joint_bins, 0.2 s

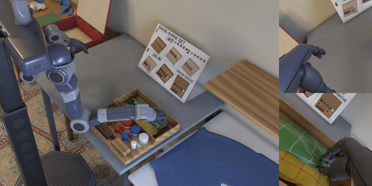R joints 44 16 -3 89 36 -79 -50, 469 -393 44, 9 7 -99, 98 18 11, 0, tips 15 37 125, 25 53 126, 7 51 126, -10 41 66, -21 39 59. L joints -33 -1 0 144 -29 -110 28, 322 145 187, 5 0 -100, -97 -23 -5, 96, tips 15 12 123, 24 -106 124, 6 -106 125, -10 -40 66, -21 -39 59. Torso joints 664. Base. Camera -294 -1252 1290, 45 59 -67, 82 -58 4

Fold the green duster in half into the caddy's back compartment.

128 128 128 128 128 128 128 0 128 129 128 128 127 127 128 127 128 128 128 128 128 128 128 128 128 128 128 128 128 128 255 128 128 128 128 128 128 128 128 128 128 128 128 128 128 128 128 128 128 128
